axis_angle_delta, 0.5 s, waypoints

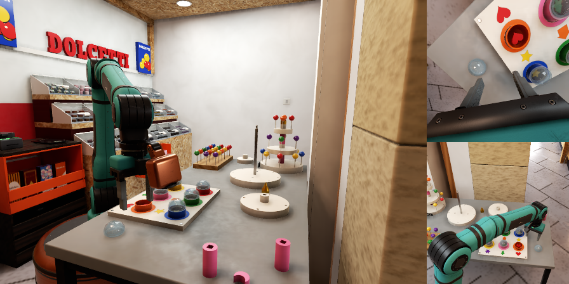R 684 -213 856, 0 1 -100, 4 100 1, 64. Camera 1221 -545 1101, -64 75 -15, 76 65 1

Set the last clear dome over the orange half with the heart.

position: -1.9 -5.3 -2.1; rotation: -0.99 0.10 -0.03 0.4
